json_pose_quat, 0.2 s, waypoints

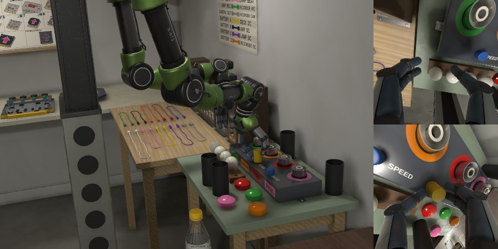R 485 0 94, 26 -29 -92, 61 -69 38, 34, tips 0 -26 145, 12 25 146, -12 25 147. L 456 228 127, 0 0 -100, 11 -99 0, 57, tips 0 37 146, 12 -36 146, -12 -36 147. Base. Camera -149 -1471 713, 24 92 -30, 96 -27 -6
{"right": {"position": [0.485, 0.000, 0.094], "rotation": [0.183, 0.917, 0.348, 0.070], "gripper": 0.034, "thumb": [0.000, -0.026, 0.145], "index": [0.012, 0.025, 0.146], "middle": [-0.012, 0.025, 0.147]}, "left": {"position": [0.456, 0.228, 0.127], "rotation": [0.000, 0.999, 0.055, 0.002], "gripper": 0.057, "thumb": [0.000, 0.037, 0.146], "index": [0.012, -0.036, 0.146], "middle": [-0.012, -0.036, 0.147]}, "base": [0.000, 0.000, 0.000]}

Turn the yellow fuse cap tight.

{"right": {"position": [0.484, -0.001, 0.094], "rotation": [0.150, 0.768, 0.611, 0.119], "thumb": [0.000, -0.025, 0.145], "index": [0.012, 0.024, 0.146], "middle": [-0.012, 0.024, 0.147]}, "left": {"thumb": [0.000, 0.038, 0.146]}}
